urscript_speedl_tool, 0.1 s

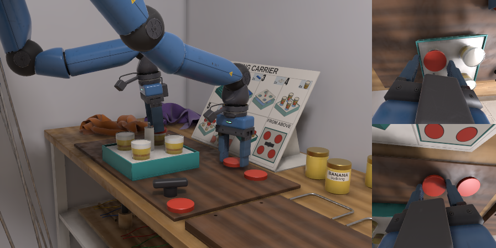R 132 360 1131, 0 100 0, 73 0 -68, 58. L -87 286 1227, 12 99 3, 28 0 -96, 73. Base. Camera 393, 0 23 97, 100 0 0

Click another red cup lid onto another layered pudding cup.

speedl(in_tool([-0.035, -0.043, -0.204, 0.00, 0.00, 0.00]), a=5) # right
rq_move(112) # right
speedl(in_tool([-0.071, -0.159, -0.071, 0.00, 0.00, 0.00]), a=5) # left
rq_move(58) # left
set_base([0.000, 0.000, 0.00])
